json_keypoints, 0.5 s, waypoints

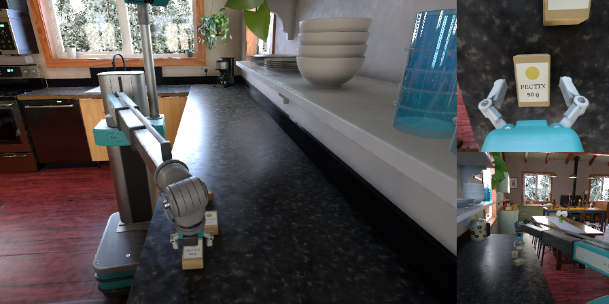R 971 316 949, -34 3 -94, 9 100 0, 70. Camera 1513 307 1418, -91 17 -38, 19 98 -1
{"arm": {"points": [1012.9, 312.7, 1061.3, 967.5, 271.5, 948.8, 975.4, 361.2, 948.7]}}

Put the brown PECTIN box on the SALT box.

{"arm": {"points": [1013.1, 312.8, 1040.5, 967.7, 271.6, 927.9, 975.7, 361.3, 927.9]}}
